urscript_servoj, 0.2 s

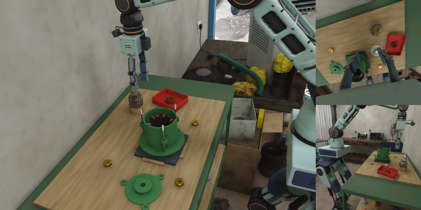R joints -9 37 -18 69 11 75 -9, 615 -18 199, 0 0 -100, 0 -100 0, 66. Torso joints 375. Base. Camera 203 735 683, 35 -75 -57, -92 -37 -7
servoj([-0.1521, 0.6493, -0.3127, 1.2123, 0.1982, 1.3129, -0.1532])
rq_move(132)
set_torso([0.375])
set_base([0.000, 0.000, 0.0000])

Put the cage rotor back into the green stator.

servoj([-0.0669, 0.7707, -0.3056, 0.9967, 0.2144, 1.3959, -0.1942])
rq_move(189)
set_base([0.000, 0.000, -0.0001])
